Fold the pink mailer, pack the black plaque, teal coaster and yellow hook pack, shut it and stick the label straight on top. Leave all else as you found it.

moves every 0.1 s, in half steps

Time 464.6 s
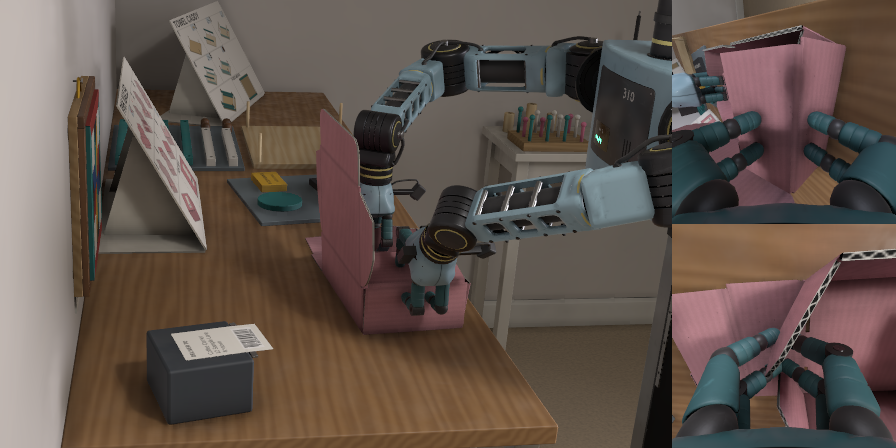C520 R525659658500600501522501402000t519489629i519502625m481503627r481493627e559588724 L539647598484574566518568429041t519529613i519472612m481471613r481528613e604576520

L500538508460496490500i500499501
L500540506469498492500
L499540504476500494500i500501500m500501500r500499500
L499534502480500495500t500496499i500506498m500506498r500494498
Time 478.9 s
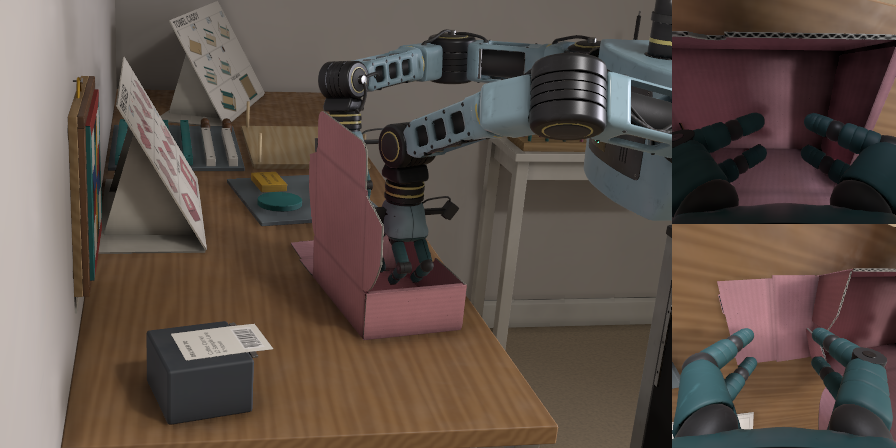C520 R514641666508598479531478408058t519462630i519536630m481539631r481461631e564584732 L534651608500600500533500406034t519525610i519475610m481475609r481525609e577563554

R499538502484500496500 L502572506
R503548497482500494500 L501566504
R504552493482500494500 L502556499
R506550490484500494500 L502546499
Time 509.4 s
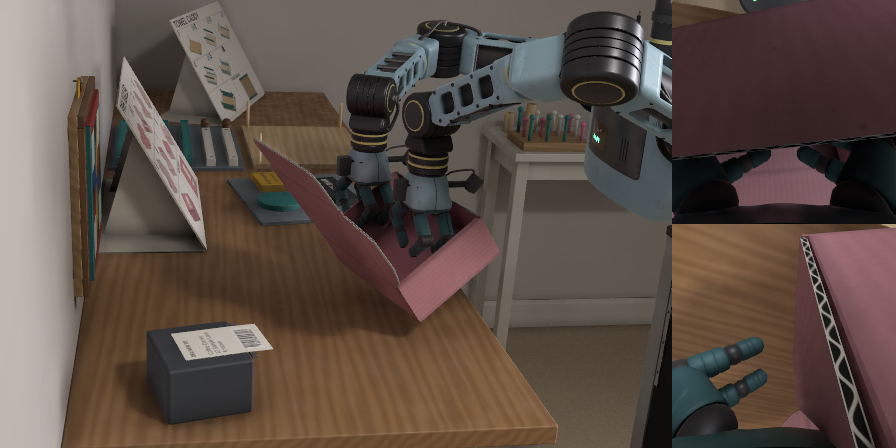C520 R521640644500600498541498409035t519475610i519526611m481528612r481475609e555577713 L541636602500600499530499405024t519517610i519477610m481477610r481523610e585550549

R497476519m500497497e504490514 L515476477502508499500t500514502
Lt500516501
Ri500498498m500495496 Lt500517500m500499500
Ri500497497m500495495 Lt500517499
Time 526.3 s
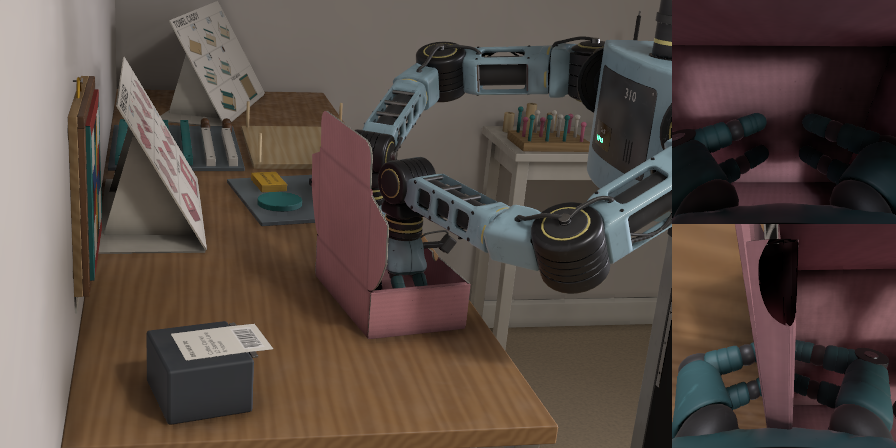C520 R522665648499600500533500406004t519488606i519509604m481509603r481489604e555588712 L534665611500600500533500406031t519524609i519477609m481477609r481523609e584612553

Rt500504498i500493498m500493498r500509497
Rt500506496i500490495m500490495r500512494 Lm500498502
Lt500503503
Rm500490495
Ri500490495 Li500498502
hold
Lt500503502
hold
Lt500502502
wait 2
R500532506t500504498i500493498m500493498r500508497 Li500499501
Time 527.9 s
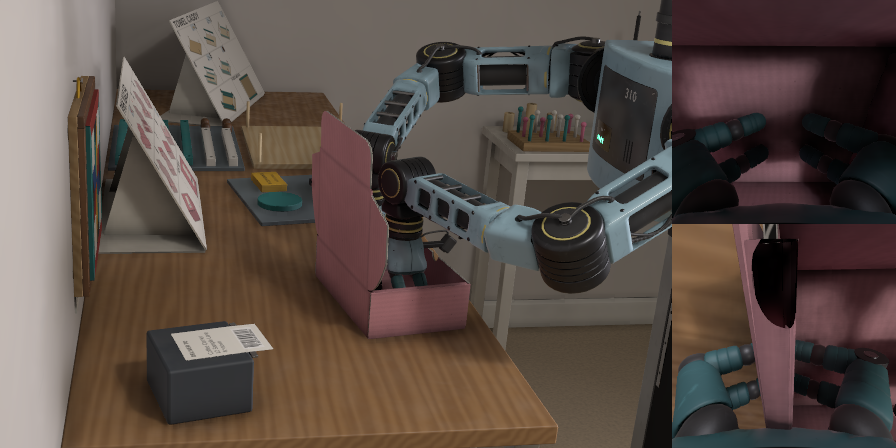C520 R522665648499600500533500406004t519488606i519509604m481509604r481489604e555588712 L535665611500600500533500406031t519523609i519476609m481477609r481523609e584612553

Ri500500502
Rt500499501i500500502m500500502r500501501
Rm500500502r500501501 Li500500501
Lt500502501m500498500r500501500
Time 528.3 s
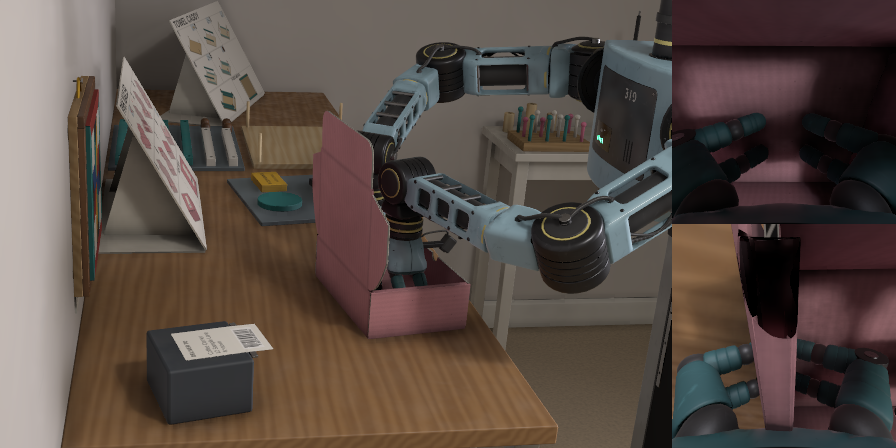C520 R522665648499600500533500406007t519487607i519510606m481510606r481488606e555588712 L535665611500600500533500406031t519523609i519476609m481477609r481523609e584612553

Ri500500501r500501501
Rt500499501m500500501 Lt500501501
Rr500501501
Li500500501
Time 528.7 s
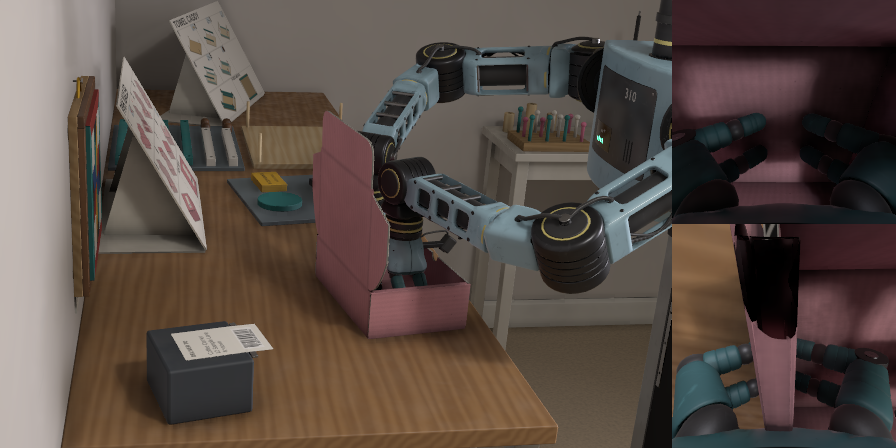C520 R522665648499600500533501406008t519486608i519510607m481511607r481488607e555588712 L535665611500600500533500406031t519524609i519477609m481476609r481524609e584612553

Lr500500501
Lm500500501
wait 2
Lm500501500
hold
Lt500500501r500499500
hold
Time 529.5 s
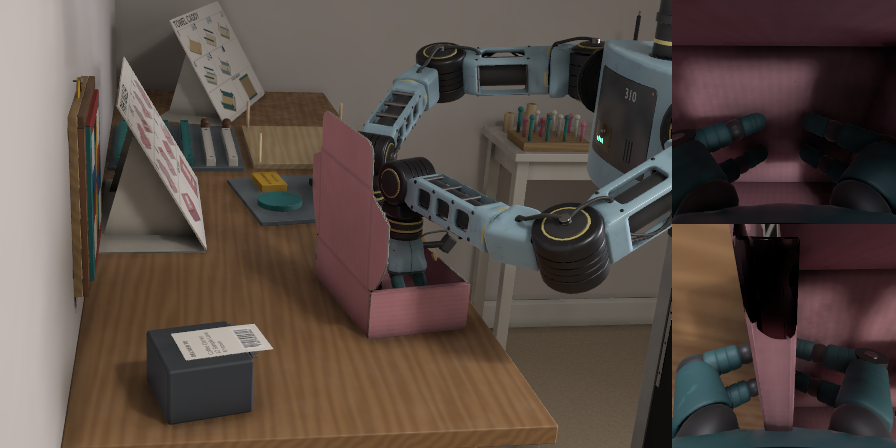C520 R522665648499600500533501406008t519486608i519510607m481511607r481488607e555588712 L535665611500600500533500406031t519524609i519476609m481476609r481524609e584612553

Lm500501500
Li500501500
hold
hold
hold
Li500501501
hold
Lm500501501
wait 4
Lt500500501
hold
Lr500501500
hold
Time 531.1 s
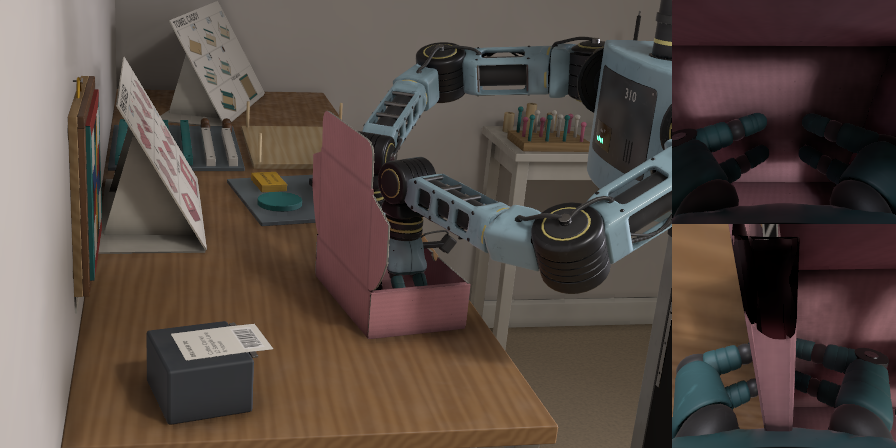C520 R522665648499600500533501406008t519486608i519510607m481511607r481488607e555588712 L535665611500600500533500406030t519523609i519477609m481477609r481523609e584612553

Li500500501
hold
Li500499500
hold
Lt500499501
Li500499501m500499500
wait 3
Lt500500501r500499500
R502528506
R502524506
R500518506 Li500500501
R500510506
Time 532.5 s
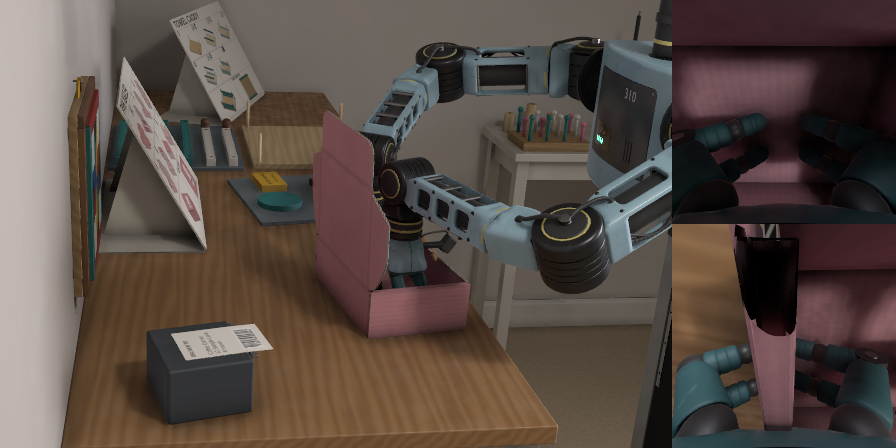C520 R522665648499600500533501406008t519486608i519510607m481511607r481488607e555588712 L535665611500600500533500405030t519523609i519477609m481477609r481523609e584612553

R500504506 Lm500500501r500500501
R500498506
R501496504
R501496504 Lt500501502r500501501
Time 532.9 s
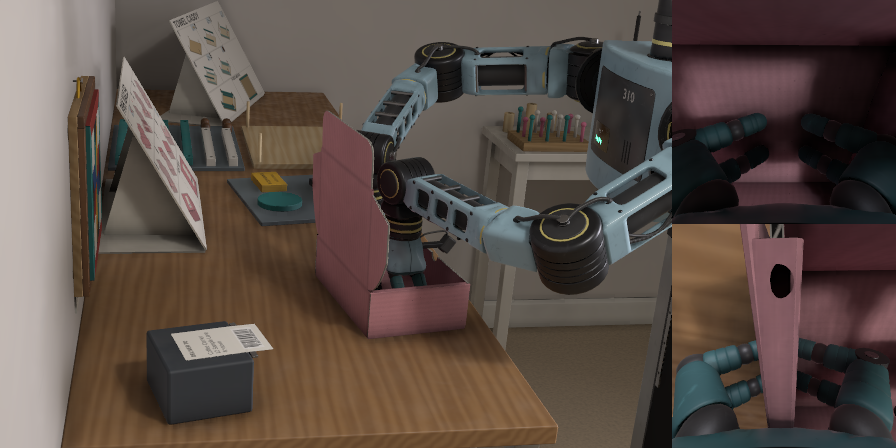C520 R521665648500600501533501406009t519486608i519511608m481511608r481488608e555588713 L534665611500600500533500405029t519522609i519477609m481477609r481522609e584612553

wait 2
R501498502i500499499 Lm500499501
hold
Lt500502501
hold
Li500499501r500502501
Lm500498501
Lt500502502i500498502
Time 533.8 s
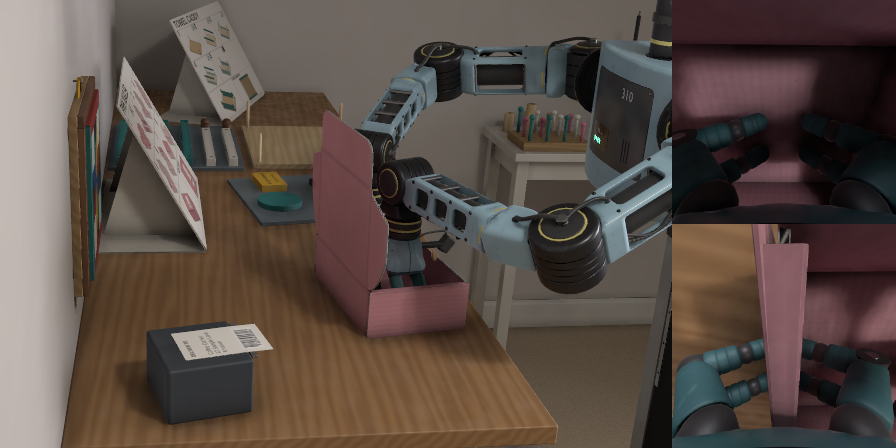C520 R522664648500600500533500406009t519486608i519512608m481512608r481488608e555587713 L534665611500600500533500406029t519523609i519478609m481478609r481523609e584612553

Lm500498502
hold
hold
Li500497502m500497502
hold
hold
Lr500502502
hold
Lt500503502
Li500497502m500497502
hold
Li500496502r500503502
Lm500496502
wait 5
Li500496502
Lt500504503i500496503m500497503
hold
hold
Lr500503502
hold
Lm500496502
Lr500503502
Lt500504502
hold
hold
Ri500499499m500499499r500500499
R502498499t500496501i500504501m500504501r500495501 Lt500503502
Rt500491501i500510501m500510501r500489501
Rt500489501i500513501m500513501r500487502
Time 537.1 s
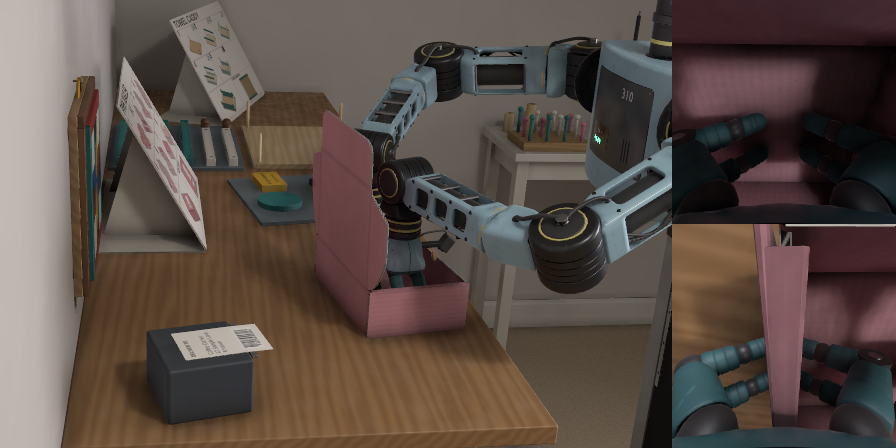C520 R522664649500600500533500406016t519483609i519515609m481515609r481485608e555587713 L534665611500600500533500406031t519524609i519477609m481476609r481523609e584612553

Rt500492501m500511501 Li500497502
hold
Lt500502502m500497502
Rm500501500
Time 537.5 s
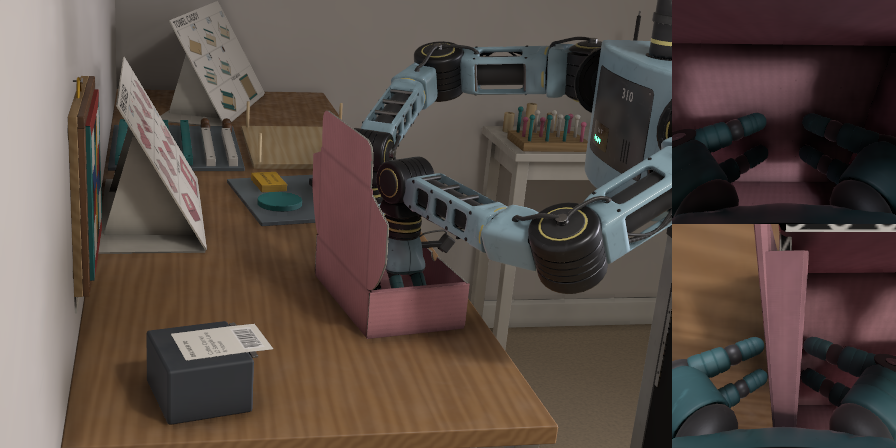C520 R522664649500600500533500406034t519475610i519525609m481525610r481475609e555587713 L534665611500600500533500406031t519524609i519477609m481476609r481523609e584612553

R500498500
hold
R499492498 L502508499
R499484498 L502500499m500498502
R501474498 L502488499r500503501
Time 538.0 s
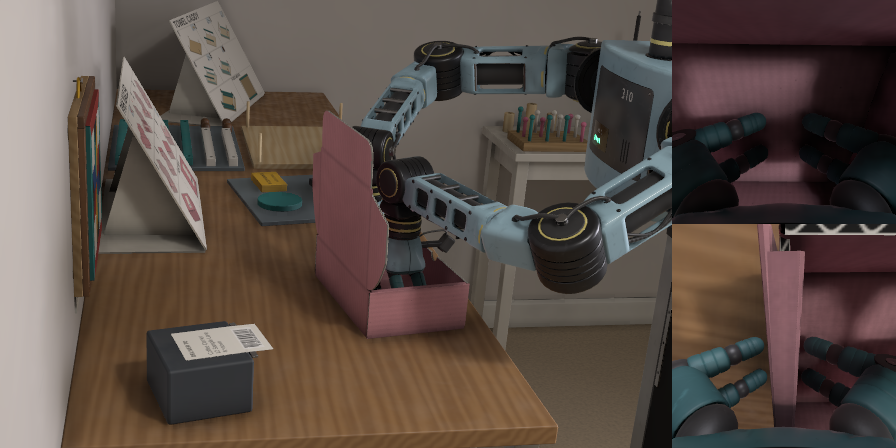C520 R521663648500600500533500406034t519475610i519525609m481525610r481475610e555587713 L534665611500600500533500406031t519524610i519476610m481476610r481524610e584612553

R502464499 L504472499t500501501
R502456499 L504454499r500501500
R502446501 L506436498t500499499i500502499m500501499r500498499
R504432501 L506424498t500498498m500502498
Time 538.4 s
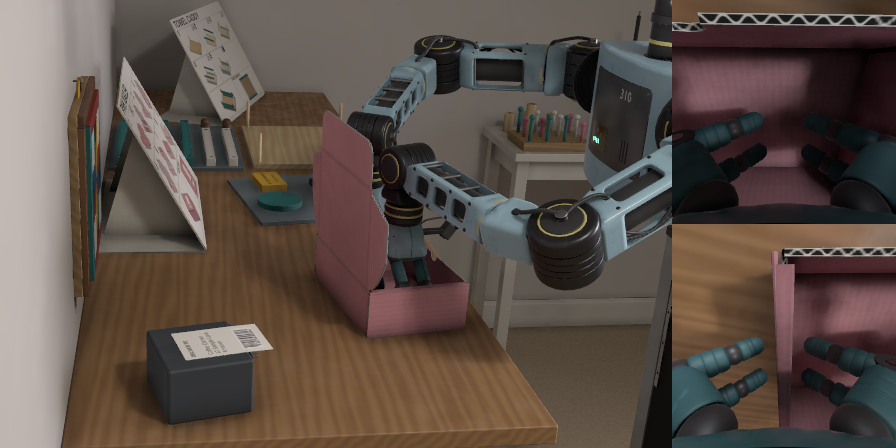C520 R521656648500600500533500406034t519475610i519525609m481525610r481475610e556584715 L534658611500600500533500406034t519525610i519475611m481475611r481525610e583610552

R505414503 L507416496i500503498
R504402507 L510410491500502500500t500499499
R504406515500496500500 L517408479500512500500i500501499
R504418522500492500500 L524410467500520500500
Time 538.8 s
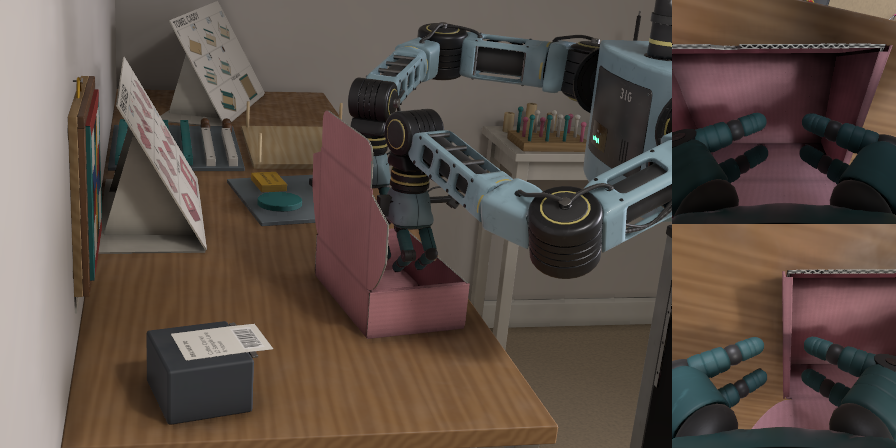C520 R522642650500600500534500406034t519475610i519525609m481525610r481475610e556578717 L536644609499600500530500405030t519523609i519477609m481477609r481524609e582606550

R503436526500488500500 L530418457500528500500e506446453
R501452527499488498500 L528432457499528498500e508440450
L521456470499522498500
hold
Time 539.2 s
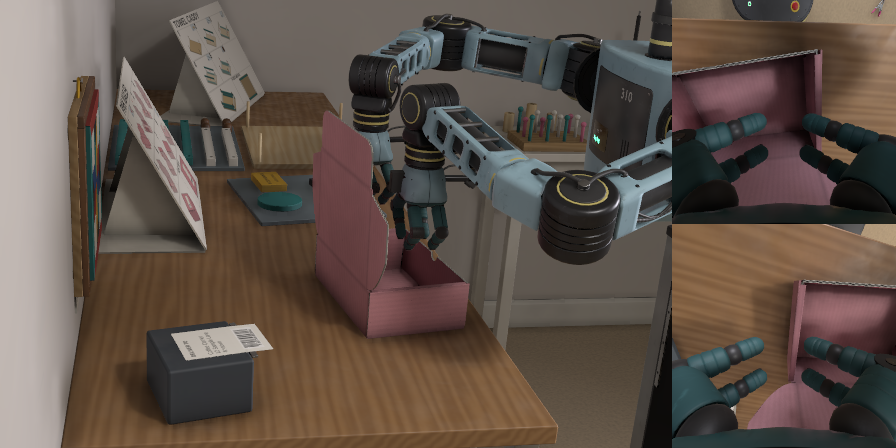C520 R522634653500600499539499408034t519475610i519525609m481525610r481475610e558575721 L540634603499600500517500401030t519523609i519477609m481477609r481524609e583598543

hold
R502498501
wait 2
Lt500501501i500499501m500499501r500500501
Lt500508510i500492510m500492510r500508510
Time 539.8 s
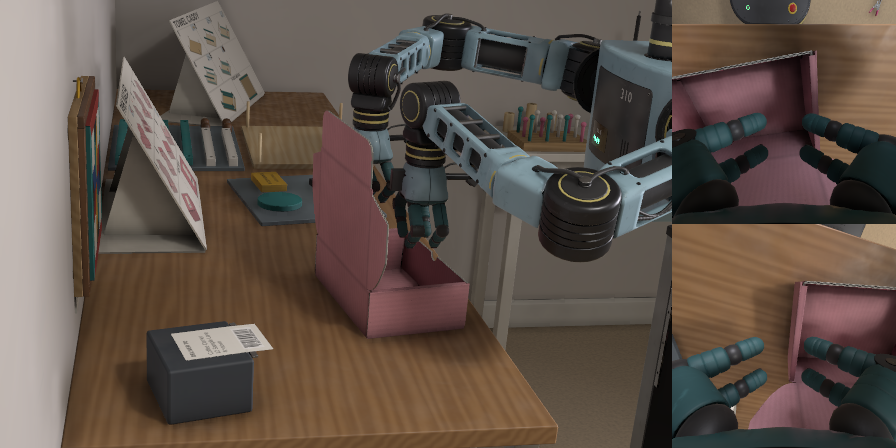C520 R522634654501600499539499408034t519475610i519525609m481525610r481475610e558575721 L540634603500600500516500401030t519523609i519477609m481476609r481524609e583597542

L502500499t500522520i500477520m500477520r500523520
Lt500536520i500464520m500464520r500536520
Lt500534513i500465514m500466514r500534514
Lt500522504i500478506m500479506r500521506
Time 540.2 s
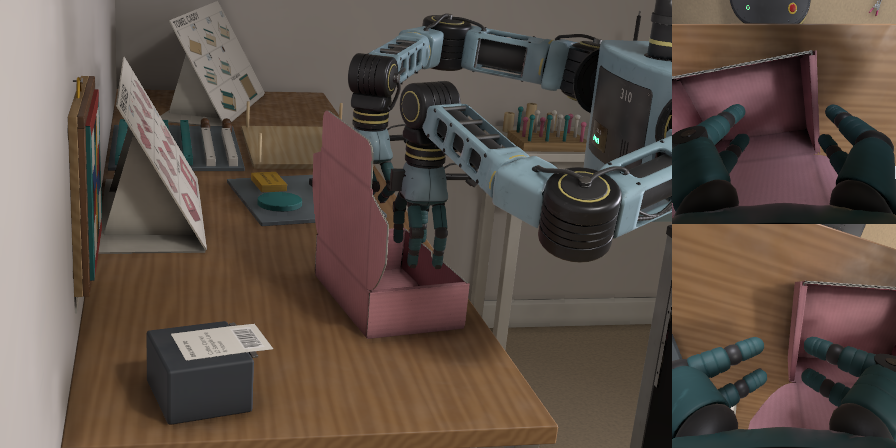C520 R522634654501600499539499408034t519475610i519525609m481525610r481475610e558575721 L540634603500600500516500401094t519557631i519446631m481446631r481554631e583597542

Lm500491501r500509501
Lt500503499i500495499m500495499r500505499
Li500497499m500496499
Rt500499502i500501502m500501502r500499502
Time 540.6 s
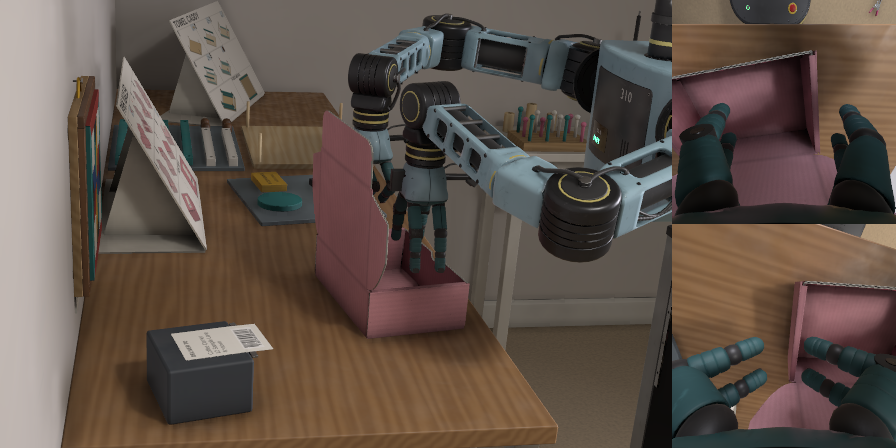C520 R522634654501600499539499408034t519475610i519525609m481525610r481475610e558575721 L540634603500600500516500401112t519566631i519435631m481435631r481565631e583597542

Rt500492510i500508510m500508510r500492510
Rt500479518i500522519m500522519r500478519
Rt500466519i500530520m500530520r500470520
Rt500468512i500533513m500532513r500467513
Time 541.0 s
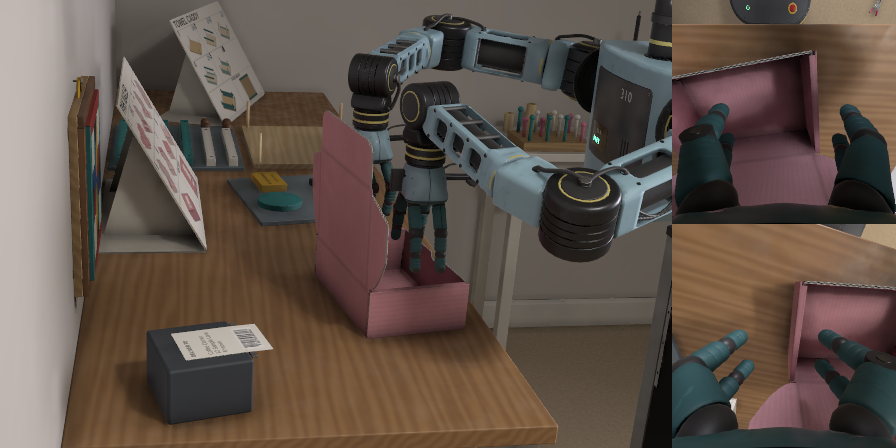C520 R522634654501600499539499408082t519449630i519547629m481548629r481453629e558575721 L540634603500600500516500401112t519566631i519435631m481434631r481565631e583597542

Ri500521506m500521506r500479506
Rt500491501i500514501m500513501r500486501
Rt500497500i500506500
hold
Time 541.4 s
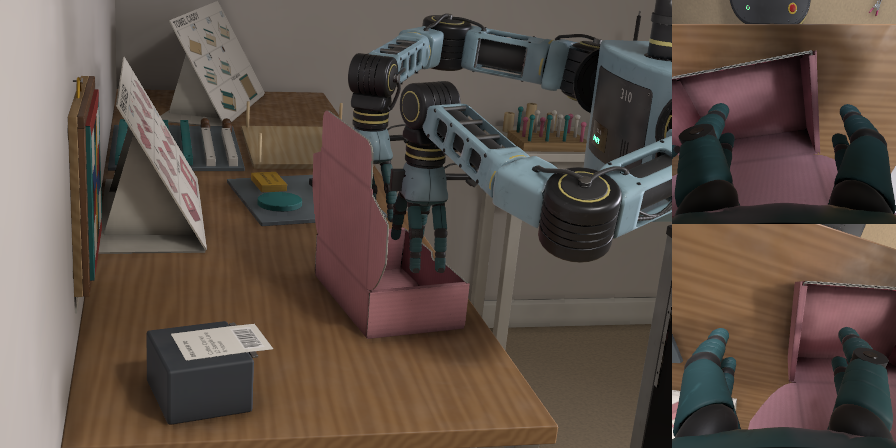C520 R522634654501600499539499408112t519434631i519566631m481565632r481434631e558575721 L540634603500600500516500401112t519566631i519434631m481433631r481565631e583597542

R500494515501496502500t500509500i500490500m500491500r500510500 L503498495500506500500t500490500i500510500m500510500r500490500
R492486550502486501500t500512500i500488500m500489500r500512500e515490531 L508496481500518500500t500487500i500512500m500513500r500488500e508482481
R486476588502474501500m500490499e529488556 L512494468500534500500t500488500i500512500m500512500r500488500e518476466
R483472622502464501500t500510499i500490499m500491499r500509499e543490576 L517492456500548500500t500488500i500511500m500511500r500489500e524474458
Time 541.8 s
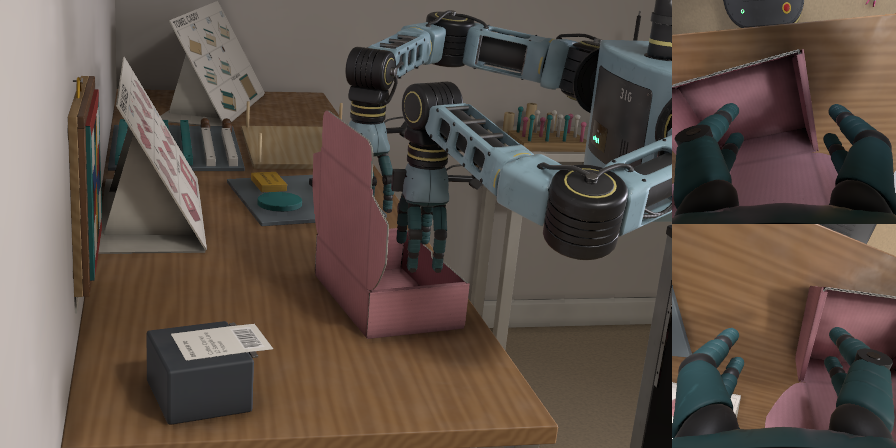C520 R520632662500600500547500412093t519446632i519555631m481555632r481445632e560574725 L541633600500600500505500400091t519554631i519446631m481445631r481554631e584595540

R485474640501456502500t500510499i500490499m500490499r500510499e555498589 L521492447500560500500t500488500i500511500m500512500r500489500
R492480651500448500500t500503501i500495501m500496501r500504501e563502591 L521490441500568500500t500488500i500511500m500512500r500489500
R503486659502440499500t500502500i500498500m500498500r500501500 L524490436500572500500t500488500i500511500m500512500r500489500
R517492665502432499500t500504500i500495500m500495500r500504500 L525490431500576500500t500489500i500511500m500512500r500489500
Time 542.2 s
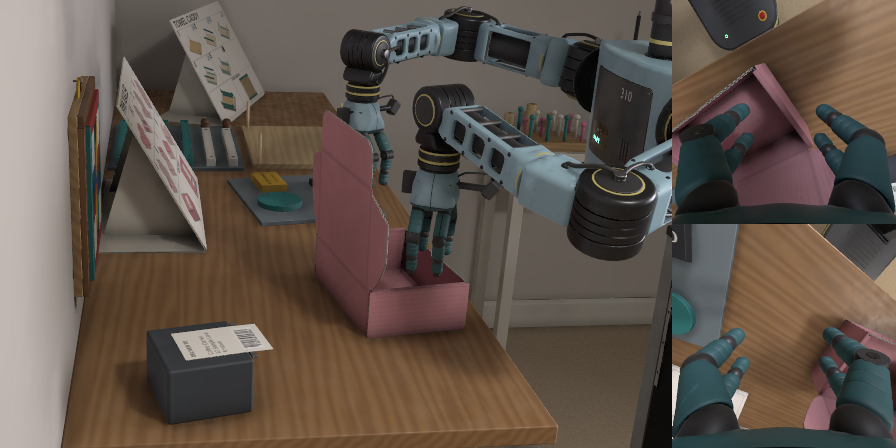C520 R519629685499600500570500428081t519451632i519548632m481549632r481450632e570574740 L544632591500600501469501405065t519539631i519458631m481458631r481542631e590592532

R532494674502426499500t500512500i500484500m500484500r500516500 L525488429498578501500t500495500i500511500m500510500r500490500
R543494679502420499500t500501500i500499500m500499500r500500499 L527488429498580501500t500496500i500504500m500505500r500496500
R552496681502418499500t500498500i500501500m500501500r500500499 L525488429498578499500t500498500i500504500m500504500r500496500
R557496677502416499500 L525490431498576499500t500495499i500505499m500506499r500495499
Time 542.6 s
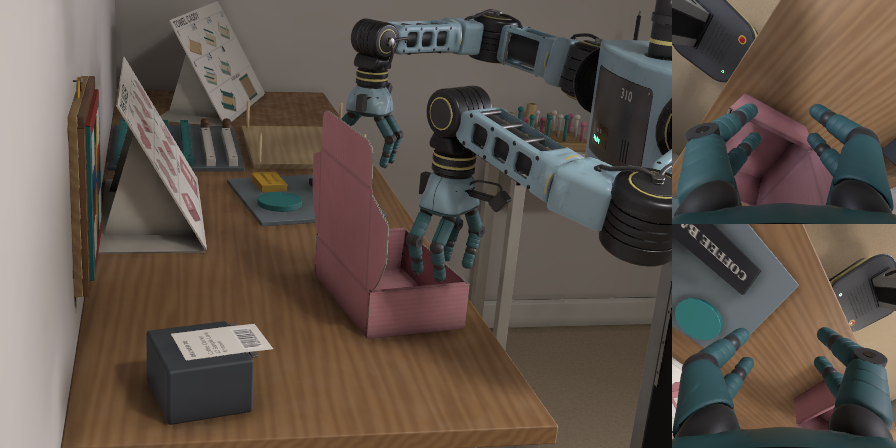C520 R525628713499600499593500464072t519455631i519544632m481544632r481455631e586577754 L547630580500600500432500427053t519534631i519465631m481465631r481535631e598590525

R560498672504420499500 L524490436499572498500t500499500i500502500m500502500r500498500
R559498660504424499500 L521492441500566500500r500499500
R555498645504430499500 L519492445500560500500
R547498624502440499500 L517494454500550500500
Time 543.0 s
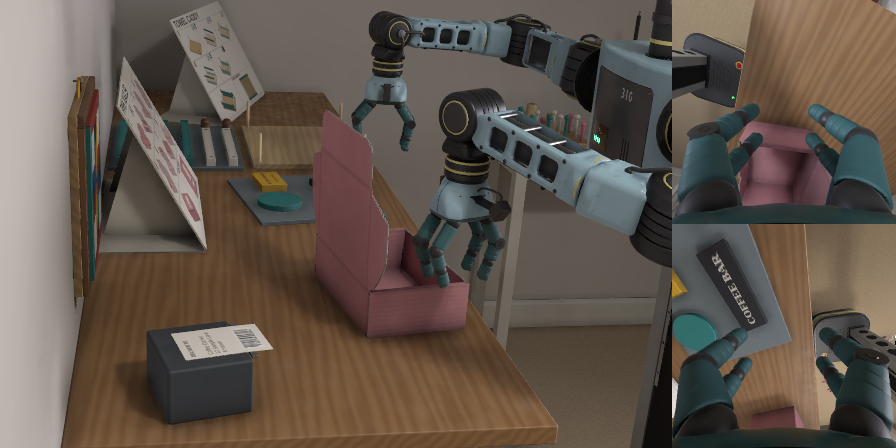C520 R533628738499600500600501504074t519454631i519545631m481546631r481455631e604580762 L551629570500600501411500455050t519533631i519467631m481467631r481533631e605589519

R538498597502452499500 L513494463498540501500
R525498562502470499500 L508496477
L505498486498512501500
hold
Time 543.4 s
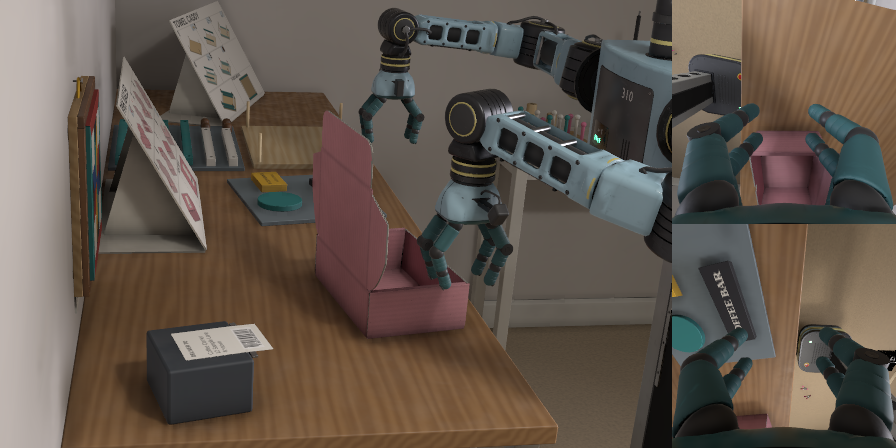C520 R537628748500600500598500521074t519454631i519545631m481546631r481455631e611581763 L552628567500600500405500468050t519533631i519467631m481467631r481534631e609588517

hold
hold
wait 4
R501496498
hold
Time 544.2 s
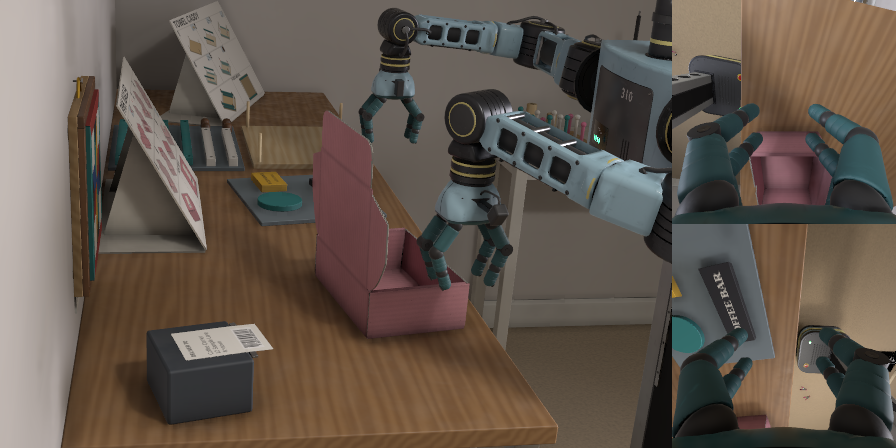C520 R537628748500600500598500521074t519454631i519545631m481546631r481455631e611581763 L552628567500600500405500468050t519533631i519467631m481467631r481534631e609588517

hold
hold
hold
B501493507
B503480522
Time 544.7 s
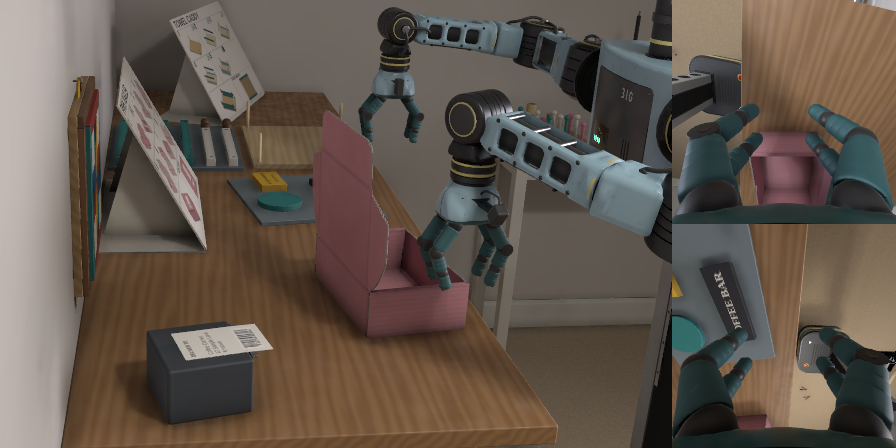C520 R536627748500600501598500521074t519454631i519545631m481546631r481455631e610581764 L552629566500600500405500468050t519533631i519467631m481467631r481534631e609588518

B506465538
B508455548
B508453550
B507460544
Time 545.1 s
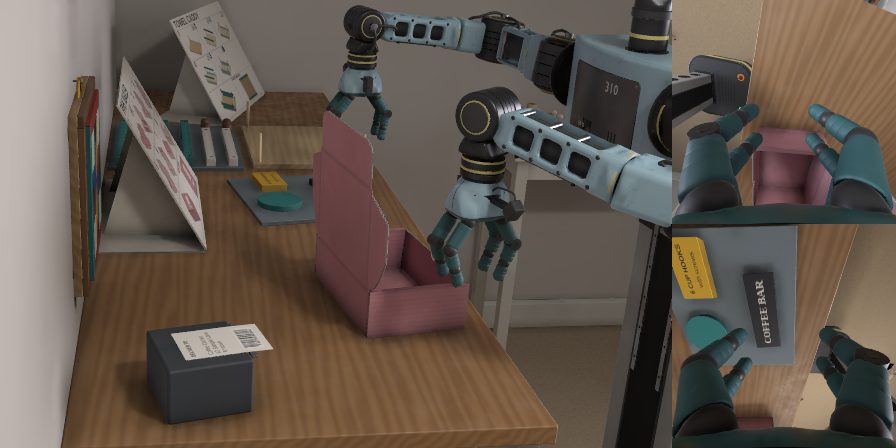C520 R517628750500600500594500533074t519454631i519545631m481546631r481455631e589581774 L556628572500600499410500456050t519533631i519467631m481467631r481534631e619588530

B504473529
B502489512
hold
hold
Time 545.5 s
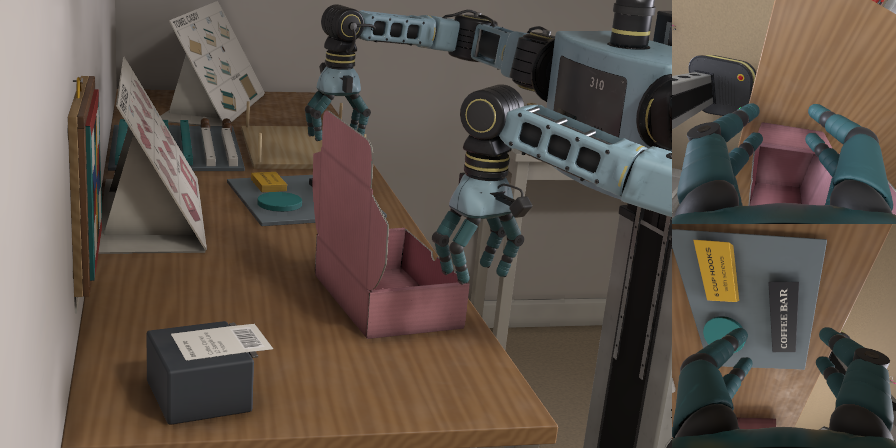C520 R510628749500600500592500538074t519454631i519545631m481546631r481455631e580581778 L558628573500600500413500451050t519533631i519467631m481467631r481534631e623588535

hold
hold
hold
hold
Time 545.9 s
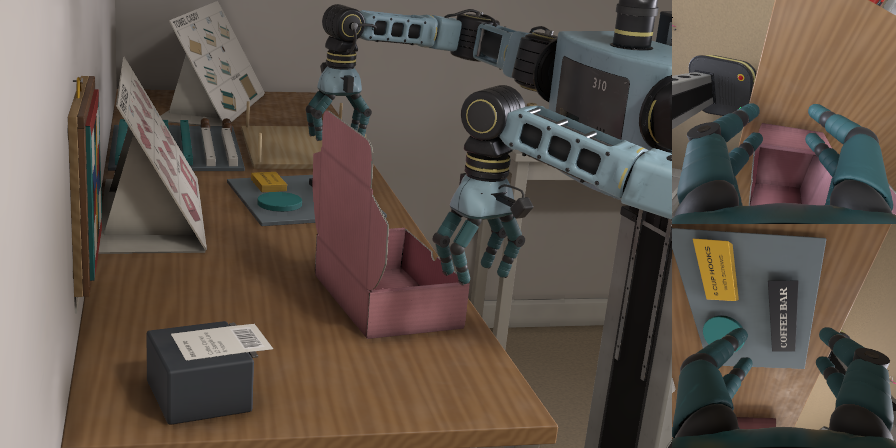C520 R510628749500600500592500538074t519454631i519545631m481546631r481455631e580581777 L557628573500600500413500451050t519533631i519467631m481467631r481534631e622588535

hold
R501540498
R500586500
R499620502500502500500
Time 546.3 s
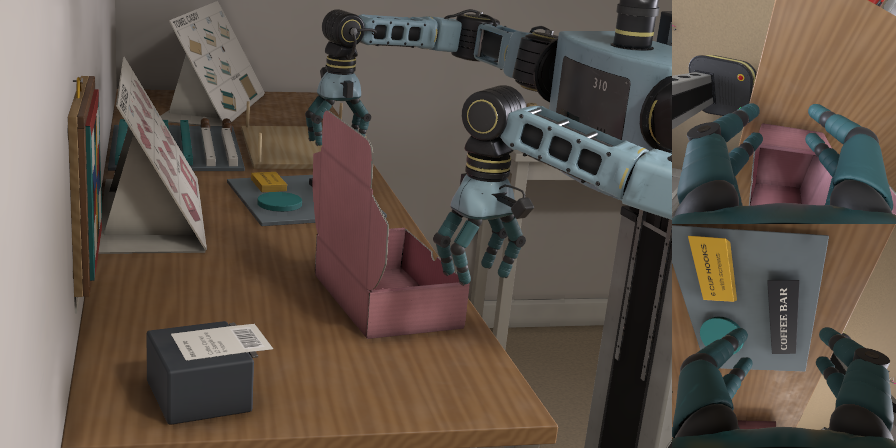C520 R510633749500600500592500538074t519454631i519545631m481546631r481455631e580581777 L558628573500600500413500451050t519533631i519467631m481467631r481534631e623588535

R501622502
R501588502
R502550499
hold
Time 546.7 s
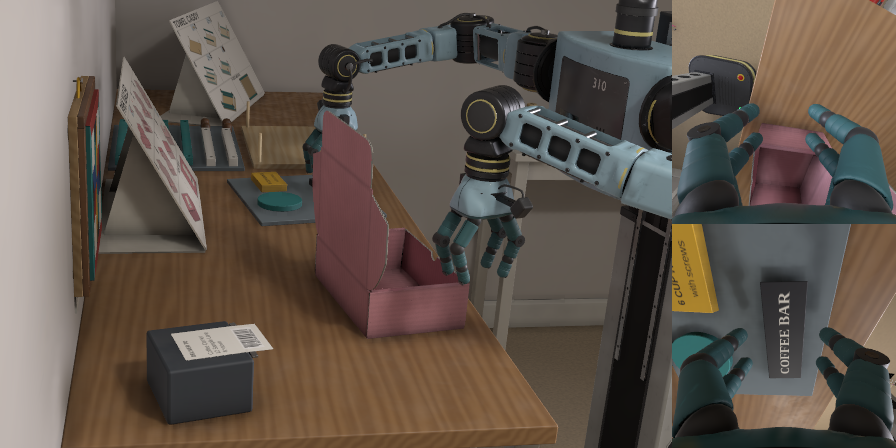C520 R509648749500600500593500538074t519454631i519545631m481546631r481455631e579582777 L558628573500600500413500451050t519533631i519467631m481467631r481534631e623588535

hold
hold
hold
R503510497
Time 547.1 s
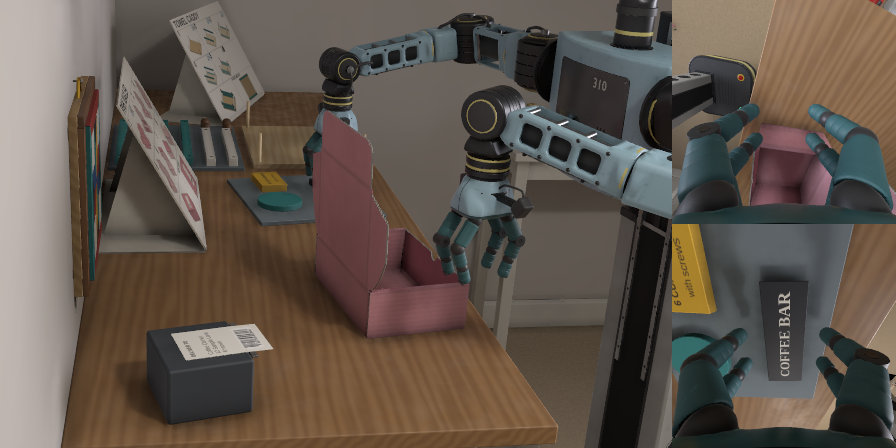C520 R509649749500600500593500537074t519454631i519545631m481546631r481455631e579582777 L558628573500600500413500451050t519533631i519467631m481467631r481534631e623588535

R505522497
R505534497
R503538497
R502536499
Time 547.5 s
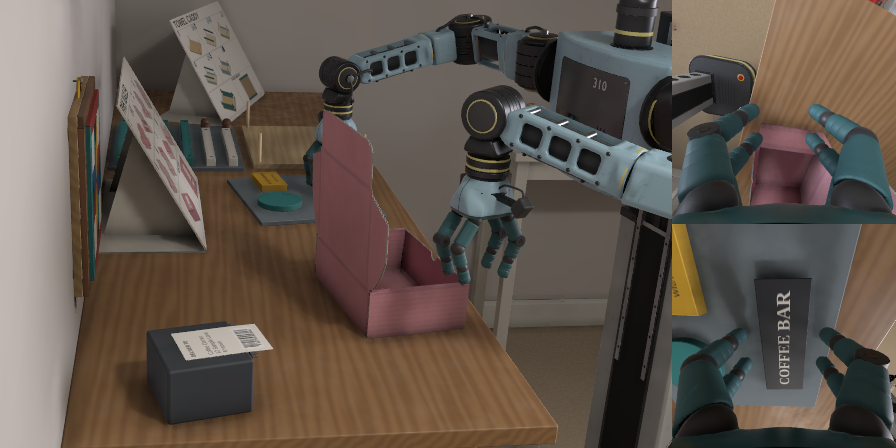C520 R509655748500600500593500538074t519454631i519545631m481546631r481455631e579582777 L558628573500600500413500451050t519533631i519467631m481467631r481534631e623588535

R502530499
R502520499
hold
hold
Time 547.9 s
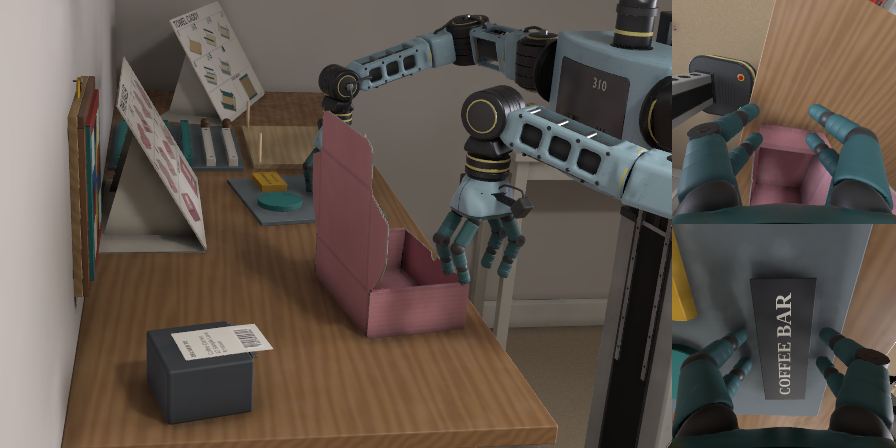C520 R509658748500600500593500538074t519454631i519545631m481546631r481455631e578582776 L558628573500600500413500451050t519533631i519467631m481467631r481534631e623588535

Rt500505500i500495500m500495500r500507501
Rt500511500i500489500m500489500r500513501
Rt500511500i500489500
Rt500511500i500489500m500489500r500511500
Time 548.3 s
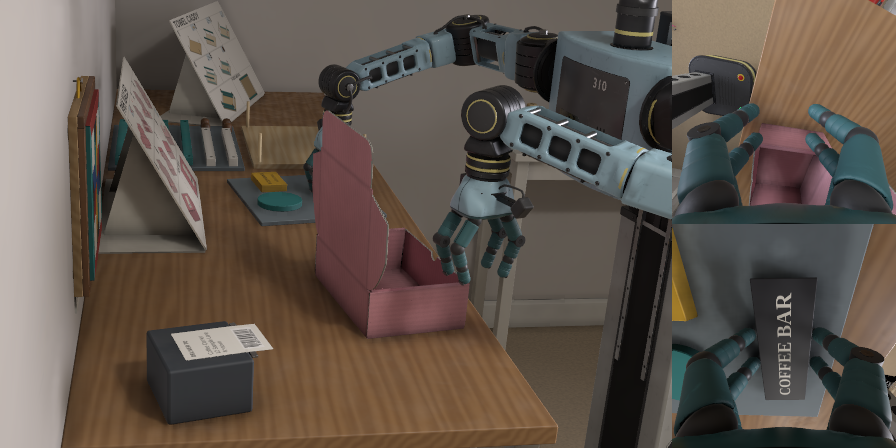C520 R509658748500600500593500538056t519464631i519536631m481537632r481465632e578582776 L558628573500600500413500451050t519533631i519467631m481467631r481534631e623588535

Rt500512500i500488500m500489500r500511500
Rt500505500i500500499m500490500r500501500
Rt500504499i500493499m500493499r500508499
Rt500508497i500484496m500485496r500515496
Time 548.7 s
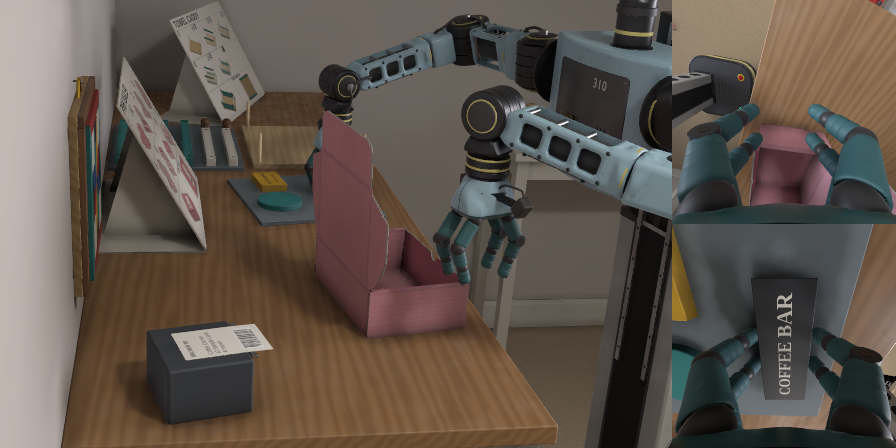C520 R509658748500600500593500538051t519467631i519535631m481534632r481467632e578582776 L558628573500600500413500451050t519533631i519467631m481467631r481534631e623588535

Rt500513497i500477495m500479495r500523494
Rt500513497m500479495r500522494
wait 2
R502474499r500521495
R504448499
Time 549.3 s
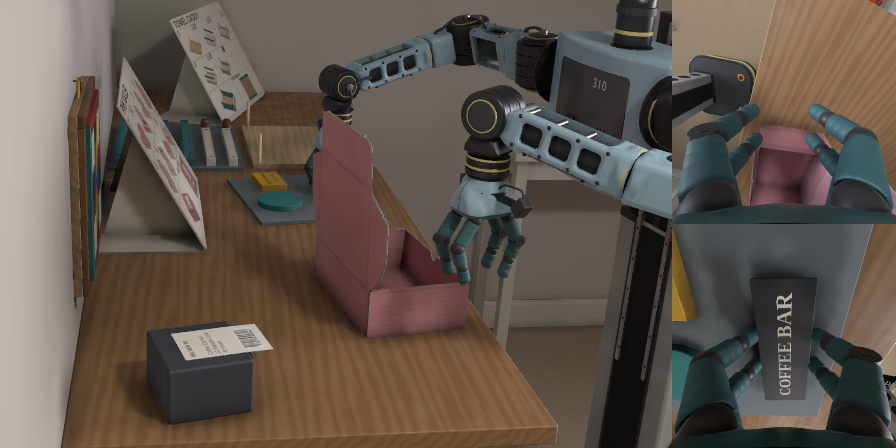C520 R509657748500600500593500537049t519468631i519533631m481534631r481468631e578582777 L558628573500600500413500451050t519533631i519467631m481467631r481534631e623588535

R505424497
R509410494
R511408489
R514408476
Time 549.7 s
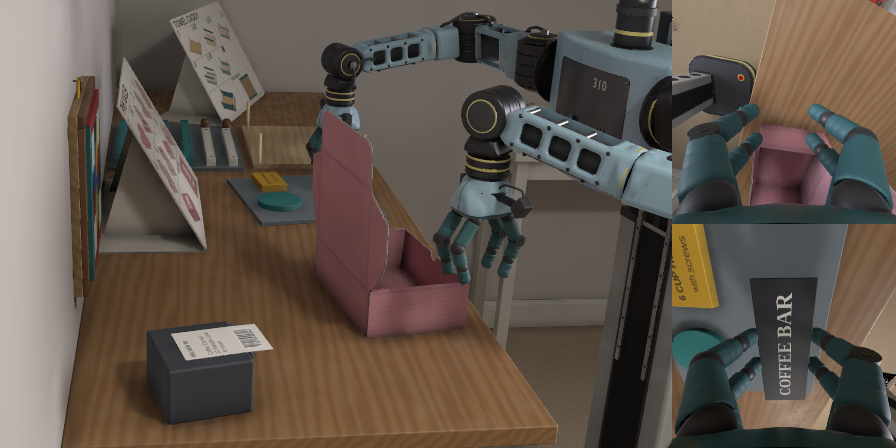C520 R510645748499600500593501538049t519468631i519533631m481534631r481468631e581581778 L558628573500600500413500451050t519533631i519467631m481467631r481534631e623588535

R515414440
R515420399499502498500
R514434349499504498500
R515448316
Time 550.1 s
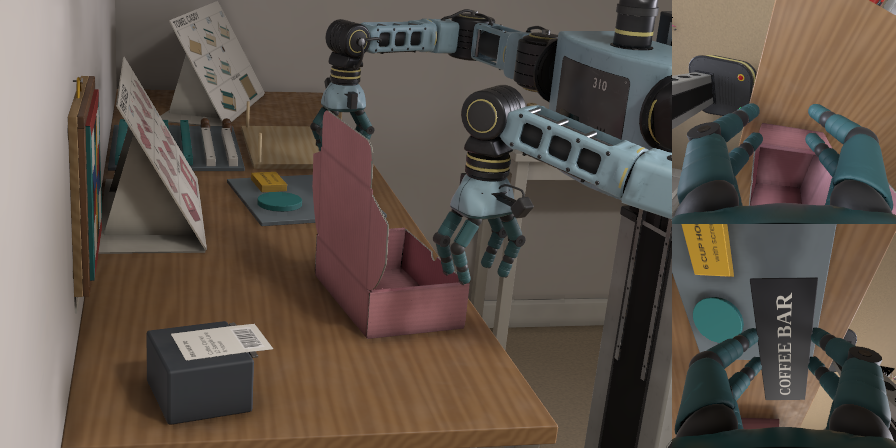C520 R512632735499600500593501537049t519468631i519533631m481534631r481468631e577580776 L558628573500600500413500451050t519533631i519467631m481467631r481534631e622588535

R516466301499504498500e389484439 Le498500501
R518482303500504500500e387478426
R518492311e389480416
R521496314500504500500e391480401
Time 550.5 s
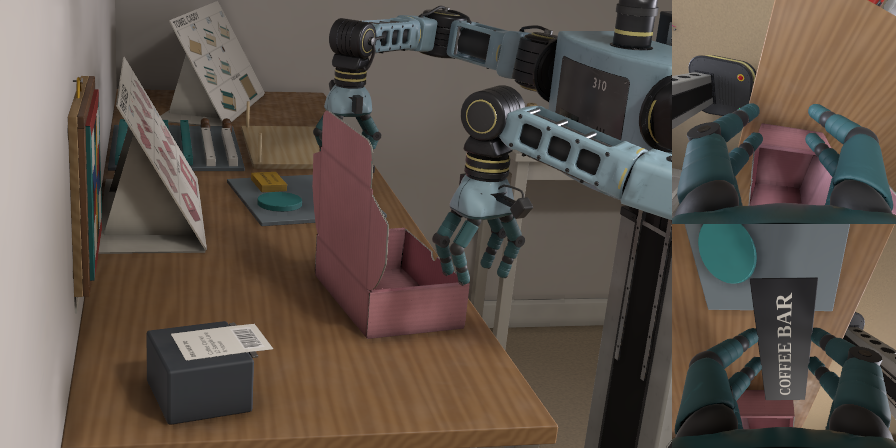C520 R514628705500600501594500535049t519468631i519533631m481534631r481468631e560578766 L558629573500600500413500451050t519533631i519467631m481467631r481534631e622588535

R524498318
R530500318
R539502318
R548504314
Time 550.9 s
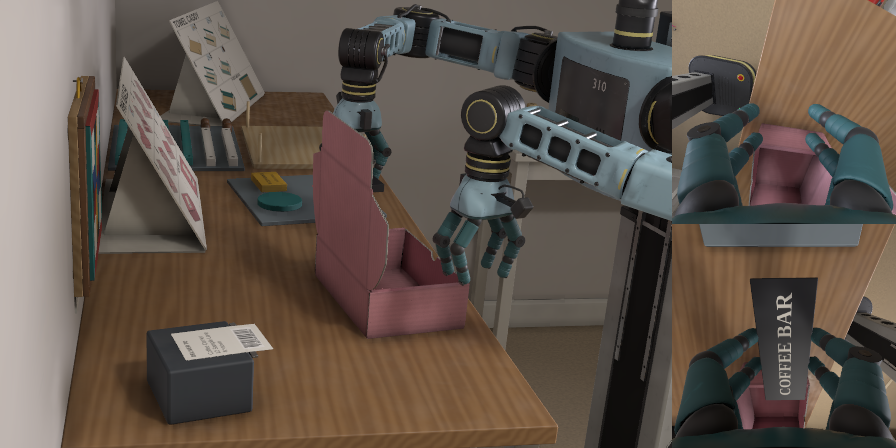C520 R517628677500600502594499533049t519468631i519533631m481534631r481468631e544575748 L558628573500600500413500451050t519533631i519467631m481467631r481534631e622588535

R555508310496502501500
R558512307e451492329
R559514310
R558516319
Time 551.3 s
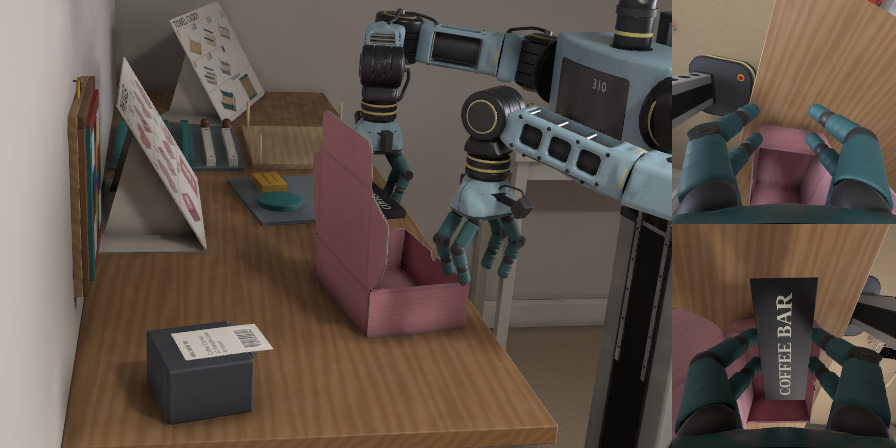C520 R525630647500600501595500533049t519468631i519533631m481534631r481468631e535574722 L558629573500600500413500451050t519533631i519467631m481467631r481534631e622588535

R551514342
R544512370
R531508413
hold
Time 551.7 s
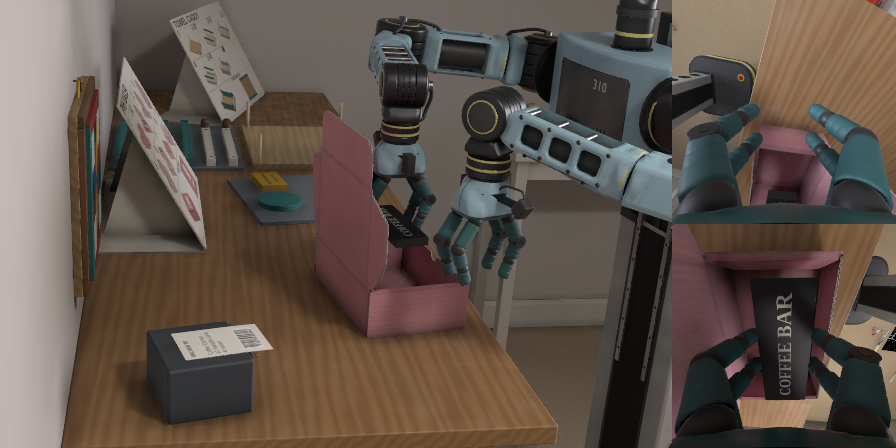C520 R532632625500600501595500533049t519468631i519533631m481534631r481468631e535575701 L558629573500600500413500451050t519533631i519467631m481467631r481534631e623589535

R510502483
R505500497498502501500
hold
hold
